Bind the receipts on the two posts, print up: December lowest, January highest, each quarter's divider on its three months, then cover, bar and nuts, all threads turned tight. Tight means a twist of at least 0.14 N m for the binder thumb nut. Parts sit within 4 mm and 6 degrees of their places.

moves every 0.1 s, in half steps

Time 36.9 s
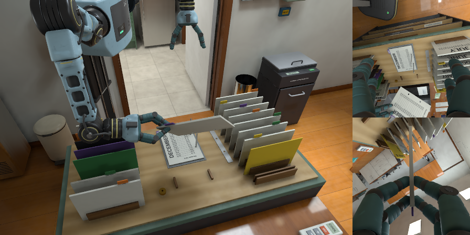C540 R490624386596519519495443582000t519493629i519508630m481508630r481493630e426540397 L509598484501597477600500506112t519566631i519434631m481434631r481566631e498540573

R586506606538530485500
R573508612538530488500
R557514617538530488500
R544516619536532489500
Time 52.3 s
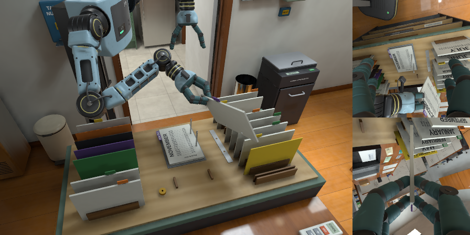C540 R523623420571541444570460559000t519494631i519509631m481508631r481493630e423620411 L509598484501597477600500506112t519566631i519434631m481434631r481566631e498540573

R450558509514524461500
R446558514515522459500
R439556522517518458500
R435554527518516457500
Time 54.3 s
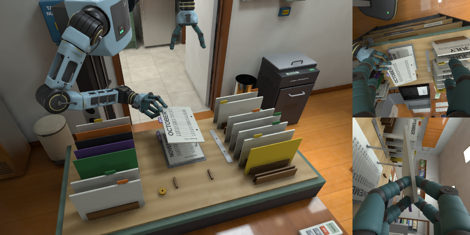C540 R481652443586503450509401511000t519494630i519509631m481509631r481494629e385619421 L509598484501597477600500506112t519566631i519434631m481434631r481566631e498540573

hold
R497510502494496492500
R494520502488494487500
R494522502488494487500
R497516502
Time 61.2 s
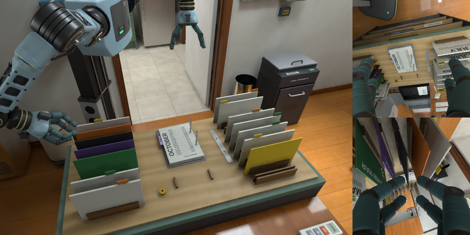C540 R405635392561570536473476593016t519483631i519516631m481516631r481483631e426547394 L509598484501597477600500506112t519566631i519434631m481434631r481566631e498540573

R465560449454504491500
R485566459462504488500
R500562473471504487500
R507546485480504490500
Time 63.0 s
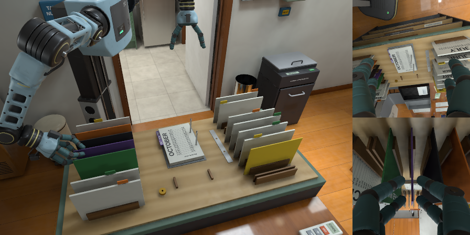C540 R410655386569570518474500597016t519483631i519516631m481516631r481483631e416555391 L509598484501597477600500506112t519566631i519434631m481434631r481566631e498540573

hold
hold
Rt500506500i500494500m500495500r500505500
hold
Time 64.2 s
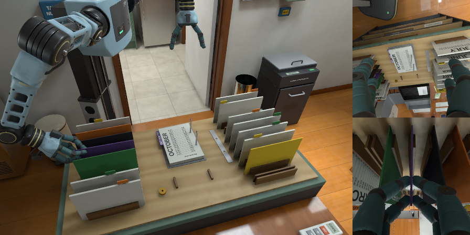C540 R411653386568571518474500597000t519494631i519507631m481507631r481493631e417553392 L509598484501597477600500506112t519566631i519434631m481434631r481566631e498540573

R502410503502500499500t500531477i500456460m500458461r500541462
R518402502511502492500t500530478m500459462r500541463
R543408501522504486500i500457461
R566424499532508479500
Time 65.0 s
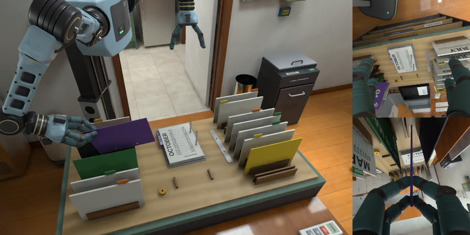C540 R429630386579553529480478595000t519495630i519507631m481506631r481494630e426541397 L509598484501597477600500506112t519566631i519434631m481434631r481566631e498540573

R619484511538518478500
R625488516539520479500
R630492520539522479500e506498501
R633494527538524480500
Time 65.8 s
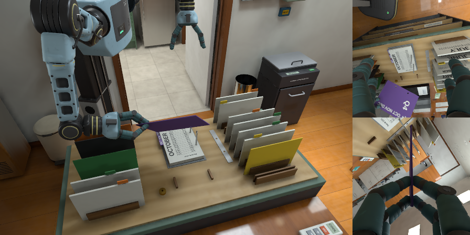C540 R473628393595522524493442581000t519495630i519507631m481506631r481494630e425541397 L509598484501597477600500506112t519566631i519434631m481434631r481566631e498540573

R622504560535530487500e481532484
R614506569533532488500e478544479
R605506574533534491500
R590510581533534491500
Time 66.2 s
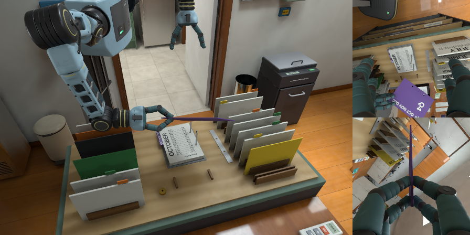C540 R493629403599511510501427568000t519495630i519507631m481506631r481494630e422548393 L509598484501597477600500506112t519566631i519434631m481434631r481566631e498540573

R572512583533536494500
R550516587533536494500
R533520590531536495500
R511524591531536495500
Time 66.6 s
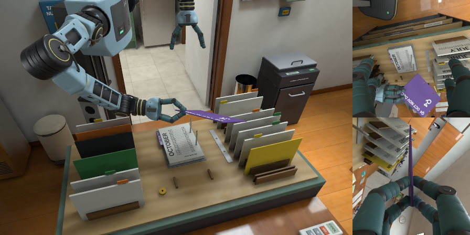C540 R503631416599507490511416552000t519495630i519507631m481506631r481494630e412568390 L509598484501597477600500506112t519566631i519434631m481434631r481566631e498540573

R493528589529536496500
R473532589529536496500
R454536587529536496500t500528480i500457460m500459462
R435540584529538496500
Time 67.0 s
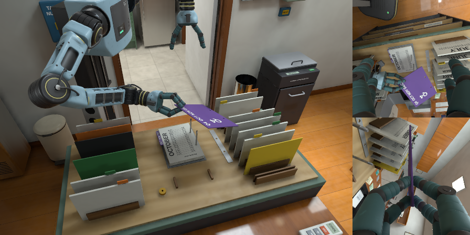C540 R500637430595508470518408534000t519495630i519507631m481506631r481494630e401597397 L509598484501597477600500506112t519566631i519434631m481434631r481566631e498540573

R421542579528538497500
R413542570525534497500
R417540560522530496500
R439540542515520497500
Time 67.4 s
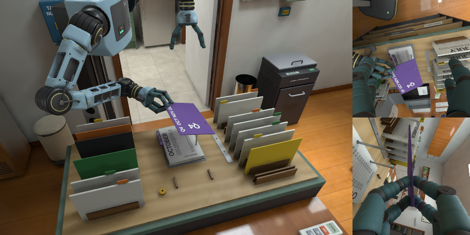C540 R488643440588512455522404517000t519495630i519507631m481506631r481494630e392614411 L509598484501597477600500506112t519566631i519434631m481434631r481566631e498540573

R465540523
R487530509
hold
R498504501
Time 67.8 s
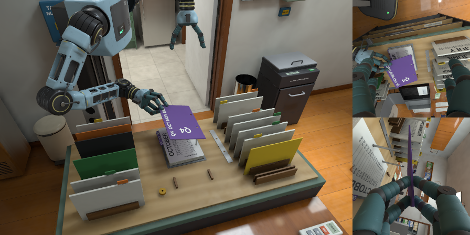C540 R482649443585514449522403511000t519495630i519507631m481506631r481494630e390617416 L509598484501597477600500506112t519566631i519434631m481434631r481566631e498540573

R498498501500500500500
R497498502
hold
R498502501499502498500
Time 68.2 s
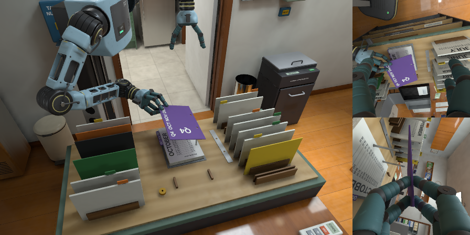C540 R482649443585514449522403511000t519495630i519507631m481506631r481494630e389617416 L509598484501597477600500506112t519566631i519434631m481434631r481566631e498540573

R498508501496504498500
R501512502493504497500
R500514503t500528481m500459461
R500510503
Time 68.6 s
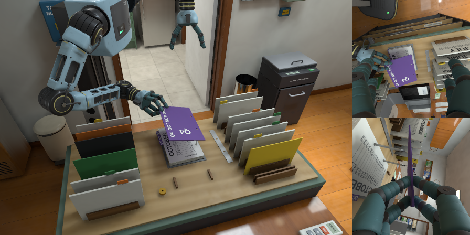C540 R482651443584512448522403512000t519495630i519507631m481506631r481494630e390619417 L509598484501597477600500506112t519566631i519434631m481434631r481566631e498540573

R497508502
R497508502
R497512502
R500520503
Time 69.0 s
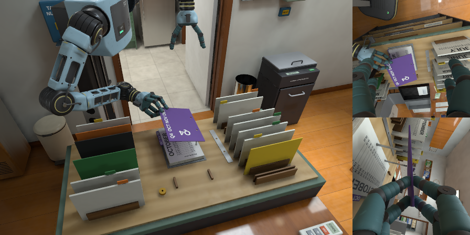C540 R482652443584512448521403513000t519495630i519507631m481506631r481494630e390619418 L509598484501597477600500506112t519566631i519434631m481434631r481566631e498540573

R498530504
R497540502
R497548502
R498552501
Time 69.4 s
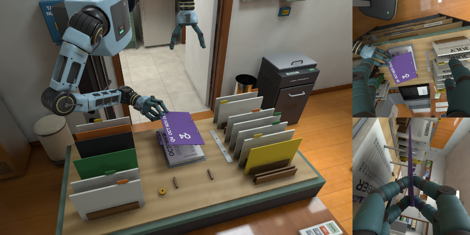C540 R482659443584511447521403513000t519495630i519507631m481506631r481494630e390621420 L509598484501597477600500506112t519566631i519434631m481434631r481566631e498540573

R498554501
R497550502
R497546502
R497534502
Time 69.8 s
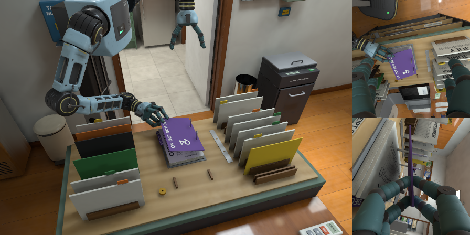C540 R482668443584511448521403513000t519495630i519507631m481506631r481494630e391624423 L509598484501597477600500506112t519566631i519434631m481434631r481566631e498540573

R498520501
R498508501t500527482i500457459m500459460
hold
hold
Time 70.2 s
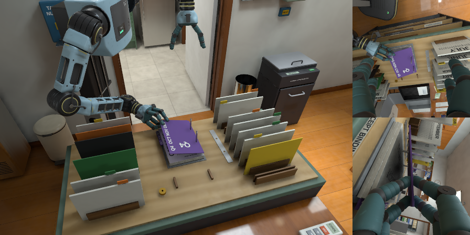C540 R482670443584511448521403513000t519495630i519507631m481506630r481494630e392625424 L509598484501597477600500506112t519566631i519434631m481434631r481566631e498540573

hold
Rt500515493i500474484m500475484r500524485
Rt500501500i500501500m500499500r500501500
Rt500498500i500502500m500502500r500498500
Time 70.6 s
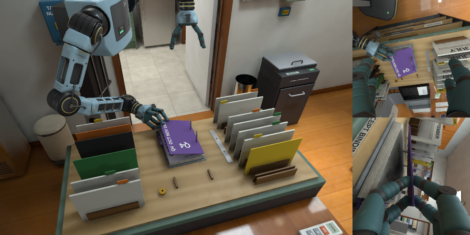C540 R482670443584512448521403513000t519494631i519509632m481507631r481493631e392625424 L509598484501597477600500506112t519566631i519434631m481434631r481566631e498540573

Rt500496500i500504500m500504500r500496500
Rt500491499i500507499m500508499r500492499
Rt500490500i500508499m500509499r500491499
Rt500493501i500506500m500506500r500493500
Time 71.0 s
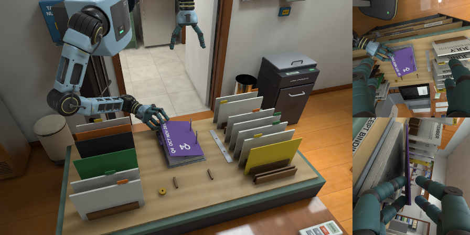C540 R482670443584512448521403513014t519485630i519516631m481515631r481484630e392625424 L509598484501597477600500506112t519566631i519434631m481434631r481566631e498540573

Rt500497501i500502500r500496500
hold
R498496501
Rr500501500
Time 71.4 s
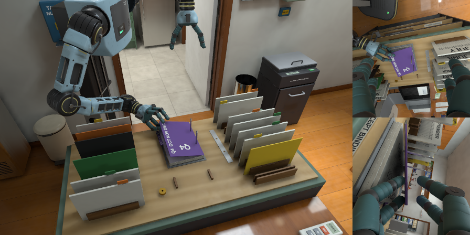C540 R482670443584512447521403513017t519483631i519517631m481516631r481481631e392625424 L509598484501597477600500506112t519566631i519434631m481434631r481566631e498540573

R498494501
R487496507
R471496514
R450498523
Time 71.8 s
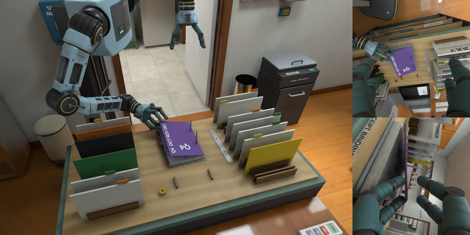C540 R480670444584512447521403513017t519483631i519517631m481516631r481482631e391624424 L509598484501597477600500506112t519566631i519434631m481434631r481566631e498540573

R438498527500500500500
R443494531497496502500r500501500
R464486536490492507500
R491476539482484513500
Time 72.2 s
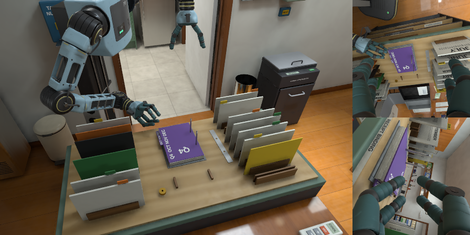C540 R472668450585512450523404516017t519483631i519517631m481516631r481483631e387622424 L509598484501597477600500506112t519566631i519434631m481434631r481566631e498540573

R512466541477478516500
R528462539472472520500
R539460536472468520500
R549462531470466519500e526488464
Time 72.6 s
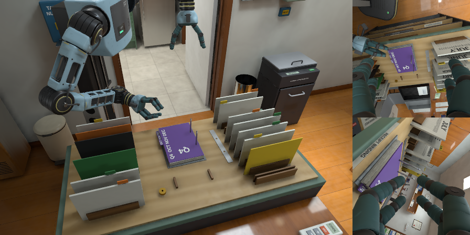C540 R476663455590515459529410532017t519483631i519517631m481516631r481483631e387621422 L509598484501597477600500506112t519566631i519434631m481434631r481566631e498540573

R556462526471466518500
R563464519470466517500
R568464512470464517500
R573466506471464518500
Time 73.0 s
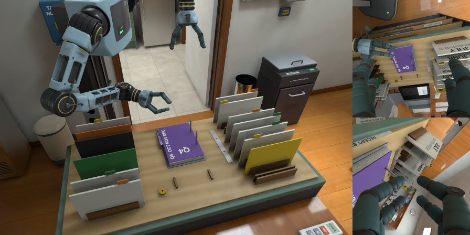C540 R486658459595519474530420552017t519483631i519517631m481516631r481483631e393619415 L509598484501597477600500506112t519566631i519434631m481434631r481566631e498540573

R577468501471464518500
R580468494471466518500
R581470489471466518500
R582470483471466518500
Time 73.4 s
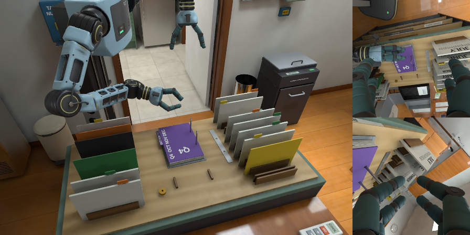C540 R499653459596526490526433570017t519483631i519517631m481516631r481483631e400615409 L509598484501597477600500506112t519566631i519434631m481434631r481566631e498540573

R582472478471466518500
R581474472471466518500
R577476467470468519500
R575476463468468521500
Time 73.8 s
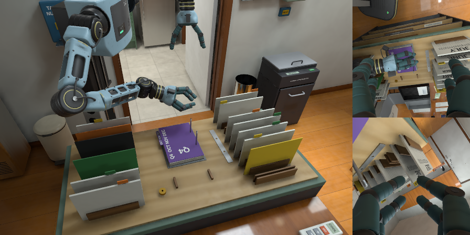C540 R515649454593537504516451586017t519483631i519517631m481516631r481483631e410608401 L509598484501597477600500506112t519566631i519434631m481434631r481566631e498540573

R571478459468470521500
R568482454468470521500
R564484452468472521500
R560488447468472521500
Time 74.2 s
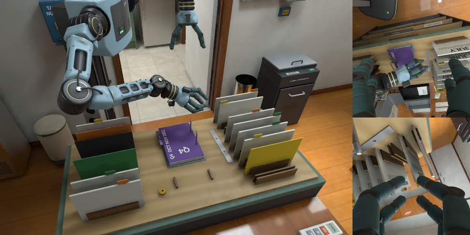C540 R525647447587547511506467594017t519483631i519517631m481516631r481483631e419600396 L509598484501597477600500506112t519566631i519434631m481434631r481566631e498540573

R557490446466472522500
R558494443466470522500
R558496443468470521500
R561502444470470519500
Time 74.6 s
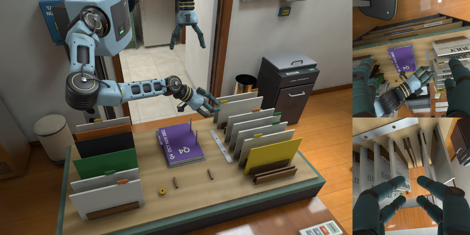C540 R535646438579560514493486599017t519483631i519516631m481516631r481483631e427593394 L509598484501597477600500506112t519566631i519434631m481434631r481566631e498540573

R562504446472470520500
R556506455477472516500
R547506466482476513500
R530504481489484508500
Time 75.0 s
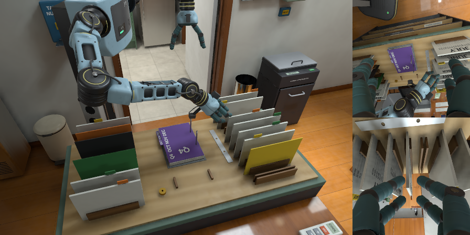C540 R546648429569570518477498597017t519483631i519516631m481516631r481483631e436590395 L509598484501597477600500506112t519566631i519434631m481434631r481566631e498540573

R516500491
hold
hold
hold
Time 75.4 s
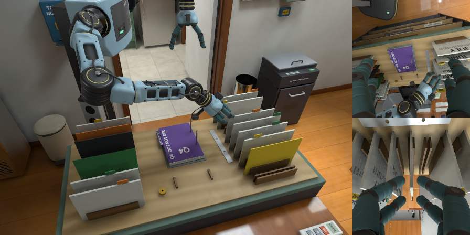C540 R547648428568571518475500597017t519483631i519516631m481516631r481483631e438590396 L509598484501597477600500506112t519566631i519434631m481434631r481566631e498540573

hold
R506510505
R517520507
R527530510
R531534512497498500500
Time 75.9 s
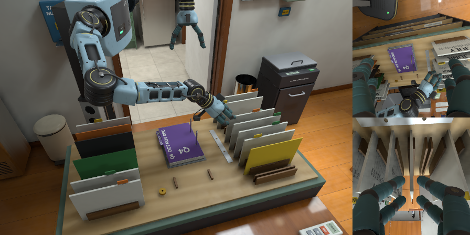C540 R550651428568571518475500597017t519483631i519516631m481516631r481483631e441592398 L509598484501597477600500506112t519566631i519434631m481434631r481566631e498540573

R528530512
R521524509
R512512506
hold
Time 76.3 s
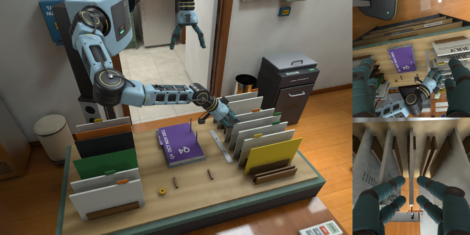C540 R554656430568571518474501596017t519483631i519516631m481516631r481483631e445595401 L509598484501597477600500506112t519566631i519434631m481434631r481566631e498540573

hold
Rt500505500i500495500m500495500r500504500
hold
Rt500505500i500495500r500504500
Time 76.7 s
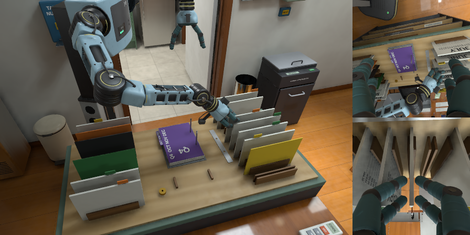C540 R554656430568571518474501596010t519486631i519514631m481514631r481485631e445595401 L509598484501597477600500506112t519566631i519434631m481434631r481566631e498540573

Rt500505500i500495500m500495500r500504500
Rt500505500i500495500m500495500r500504500
Rt500505500i500495500r500504500
Rt500500499i500500499m500495500r500504500
Rt500507497i500491496m500491496r500507497
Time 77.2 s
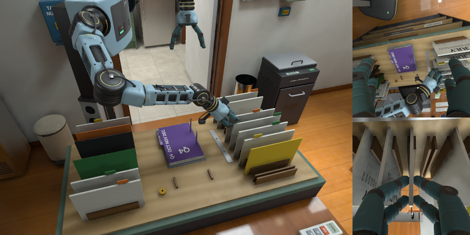C540 R554656430568571518474501596003t519490631i519510632m481509632r481490631e445595401 L509598484501597477600500506112t519566631i519434631m481434631r481566631e498540573

Rt500519489i500472483m500474484r500525485
Rt500529481i500460469m500461468r500538470
R498496504t500531478i500457463m500458463r500541465
R498480504
R498458501
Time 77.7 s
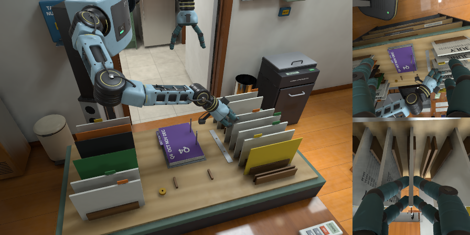C540 R554655430568571518474501596000t519493630i519508630m481507630r481492630e445595401 L509598484501597477600500506112t519566631i519434631m481434631r481566631e498540573

R498426501t500530479
R495400504503502498500
R484390509510508490500
R471392511516516481500
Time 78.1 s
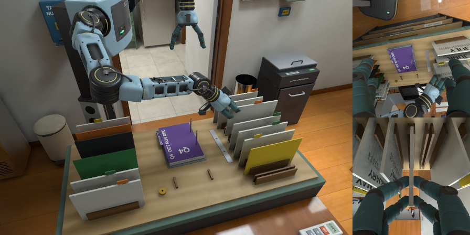C540 R554642430569570518475500597000t519493630i519508630m481507630r481492630e443590398 L509598484501597477600500506112t519566631i519434631m481434631r481566631e498540573

R458412510523522474500
R453430510526524471500
R450452506529526469500
R451468503531526471500
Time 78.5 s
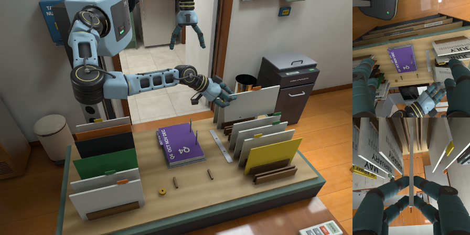C540 R547629431581557516488489599000t519493630i519508630m481507630r481492630e432587393 L509598484501597477600500506112t519566631i519434631m481434631r481566631e498540573

R451482503533526471500
R451490503533526471500
R448498503533526474500
R446504504533528474500e451514501
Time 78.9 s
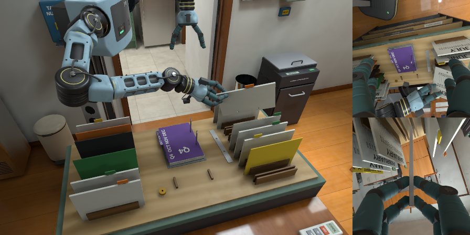C540 R540626431590543513499474597000t519493630i519508630m481507630r481492630e422588392 L509598484501597477600500506112t519566631i519434631m481434631r481566631e498540573

R445508503533528474500
R445510505535528473500
R443512507535528473500
R440514509533528474500
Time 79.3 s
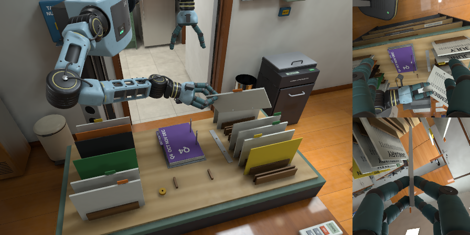C540 R530628430596527503510454588000t519493630i519508630m481507630r481492630e414590392 L509598484501597477600500506112t519566631i519434631m481434631r481566631e498540573

R438516510533528474500
R436518514534528475500t500529480m500459462
R435520515536528474500
R433522516536528474500
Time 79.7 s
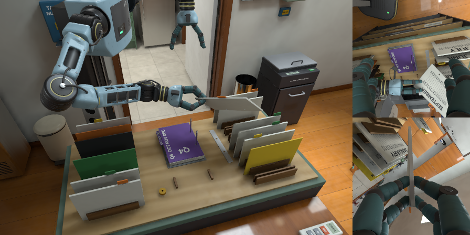C540 R520631432599514491516436575000t519493630i519508630m481507630r481492630e408596395 L509598484501597477600500506112t519566631i519434631m481434631r481566631e498540573

R430524519535528477500
R426526521535528477500
R424528525535528477500
R423530526535526477500
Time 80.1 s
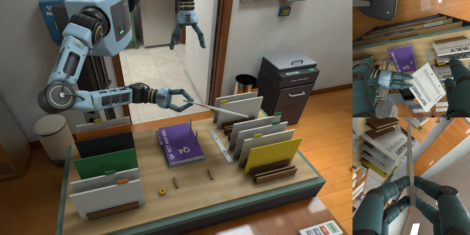C540 R508635434597505477517420557000t519493630i519508631m481507630r481492630e401604400 L509598484501597477600500506112t519566631i519434631m481434631r481566631e498540573

R422532529536526479500
R421534530538526478500
R419538534538526478500e463546554
R416540534536524479500
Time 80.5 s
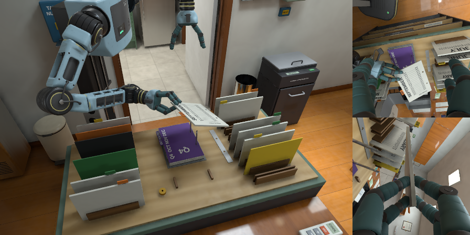C540 R495641438593500463514407535000t519493630i519508631m481507631r481492630e394613409 L509598484501597477600500506112t519566631i519434631m481434631r481566631e498540573

R420542533535522480500
R428542530532520482500t500528482i500457462
R449542522522514486500
R471540514
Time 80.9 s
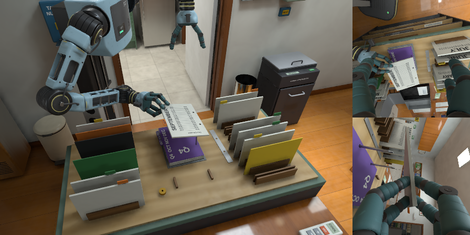C540 R483648443588499452507402516000t519493630i519508631m481507631r481492630e388618417 L509598484501597477600500506112t519566631i519434631m481434631r481566631e498540573

R487528507
hold
R498504501500500500500
hold
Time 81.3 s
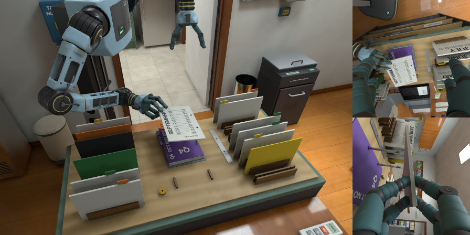C540 R482652443587499451506401514000t519493630i519508631m481507631r481492630e388619419 L509598484501597477600500506112t519566631i519434631m481434631r481566631e498540573

hold
hold
R500502503497500500500
R501506504
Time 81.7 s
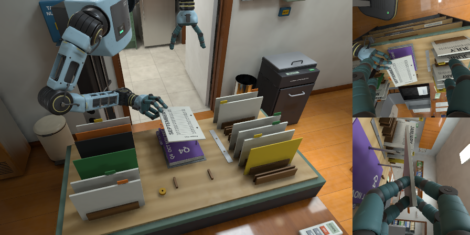C540 R482652443587499451507401514000t519493630i519508631m481507631r481492630e388619419 L509598484501597477600500506112t519566631i519434631m481434631r481566631e498540573

R501508504
R498508504
R497508502
R497508502i500457461m500458461
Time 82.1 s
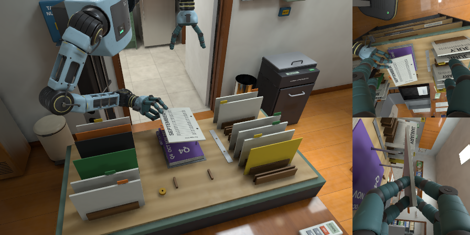C540 R482654443587499451507401514000t519493630i519508631m481507631r481492630e388620420 L509598484501597477600500506112t519566631i519434631m481434631r481566631e498540573

R498510501
R500514503
R498524504
R497534502
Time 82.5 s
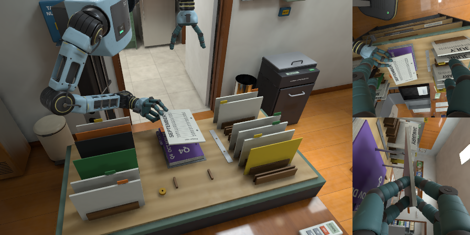C540 R482657443587499451507401514000t519493630i519508631m481507631r481492630e389621421 L509598484501597477600500506112t519566631i519434631m481434631r481566631e498540573

R497544502
R497548502498500501500
R497546502
R500540503
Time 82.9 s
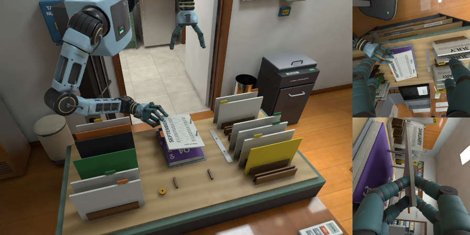C540 R482665443587499451507401515000t519493630i519508631m481507631r481492630e390623423 L509598484501597477600500506112t519566631i519434631m481434631r481566631e498540573

R500528503
hold
R497504502
hold
